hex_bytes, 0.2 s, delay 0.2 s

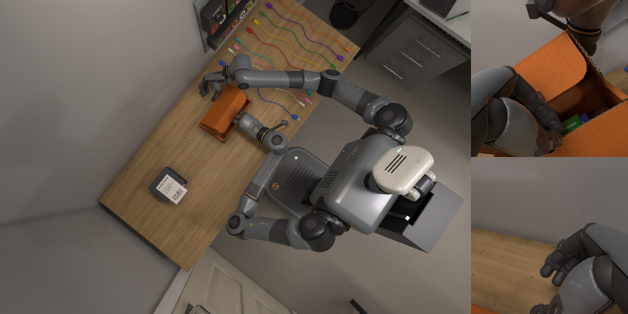R -119 1187 371, -27 73 -63, -85 13 51, 33, tips 16 21 124, 26 70 124, 6 70 125, -15 70 121. L 29 1155 264, -37 86 35, 74 50 -45, 0, tips 17 -41 123, 24 -53 124, 6 -49 124, -13 -52 121. Base. Camera 2068, 0 100 8, 100 0 0

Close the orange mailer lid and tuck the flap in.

9237567267CD80B842A3280180F7FE800800800800800800800800800800800800800800800FF5800800800800800800800800800800800800800800800
